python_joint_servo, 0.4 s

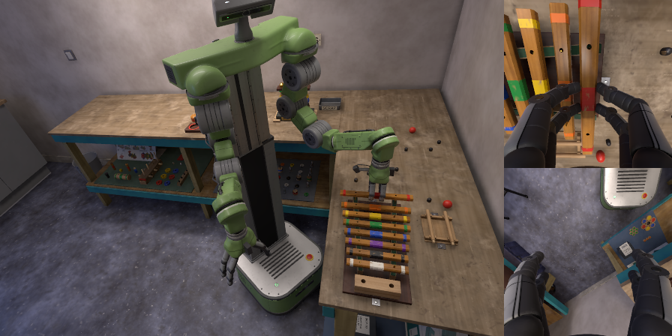R joints 28 -35 90 64 105 165 -13, 387 -361 145, 0 0 -100, 0 100 0, 126, tips 18 -74 147, 18 74 147, -18 74 147, -18 -74 147. L joints 1 -23 67 71 115 154 60, 450 205 83, 0 0 -100, -60 80 0, 18, tips 19 17 146, 18 -17 146, -18 -16 146, -18 18 146. Torso joints 743. Base. Camera 906 -571 955, -68 39 -62, 60 79 -15
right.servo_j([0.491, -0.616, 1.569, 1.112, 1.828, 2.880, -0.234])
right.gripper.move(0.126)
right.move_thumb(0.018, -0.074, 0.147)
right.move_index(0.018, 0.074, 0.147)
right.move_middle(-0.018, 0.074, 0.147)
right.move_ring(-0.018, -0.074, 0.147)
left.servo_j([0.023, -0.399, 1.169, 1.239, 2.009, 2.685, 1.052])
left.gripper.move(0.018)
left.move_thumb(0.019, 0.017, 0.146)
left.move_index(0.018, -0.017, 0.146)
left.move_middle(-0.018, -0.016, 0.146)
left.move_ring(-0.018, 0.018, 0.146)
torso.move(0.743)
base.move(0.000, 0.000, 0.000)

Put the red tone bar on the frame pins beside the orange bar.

right.servo_j([0.491, -0.617, 1.571, 1.111, 1.828, 2.880, -0.234])
left.servo_j([0.024, -0.399, 1.154, 1.243, 2.033, 2.656, 1.076])
left.gripper.move(0.004)
left.move_thumb(0.019, 0.003, 0.140)
left.move_index(0.018, 0.004, 0.137)
left.move_middle(-0.018, 0.006, 0.137)
left.move_ring(-0.018, -0.003, 0.138)
